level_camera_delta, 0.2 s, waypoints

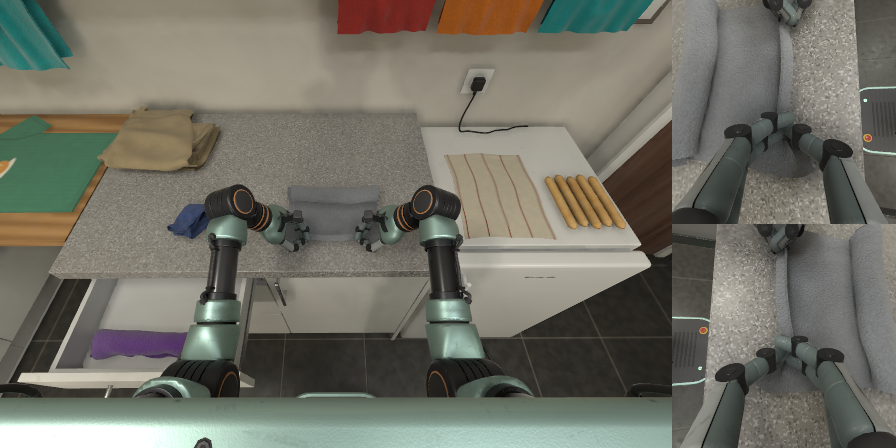R 65 654 398, -54 82 20, 0 -24 97, 0, tips 0 -6 146, 12 -2 145, -12 9 146. L -83 654 398, 50 84 21, 0 24 -97, 0, tips 0 6 146, 12 4 144, -12 -7 147. Base. Head 0 56. Camera 829, 0 83 56, 100 0 0

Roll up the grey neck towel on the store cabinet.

R500487503499500500501t500516491i500492495m500487494 L500487502498500500500t500484491i500506497m500516493 B500500500 E500498
